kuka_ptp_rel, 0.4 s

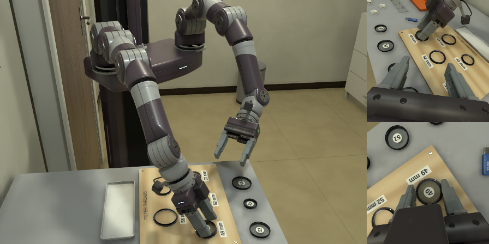R joints 18 85 -5 46 38 38 -77, 691 -302 816, 43 26 -86, 53 -85 1, 50. L joints -15 58 26 60 102 47 39, 593 -122 890, 31 -82 -48, -94 -35 0, 68. Torso joints 716. Camera 1189 -803 1491, -67 57 -48, 65 76 0

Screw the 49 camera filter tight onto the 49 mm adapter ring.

R: PTP_REL {A1 -1.30, A2 -4.04, A3 2.30, A4 5.84, A5 1.01, A6 -8.32, A7 6.95}
R: GRIP(44.2)
L: PTP_REL {A1 -0.01, A2 0.17, A3 -0.12, A4 -0.14, A5 -0.11, A6 -0.04, A7 0.17}
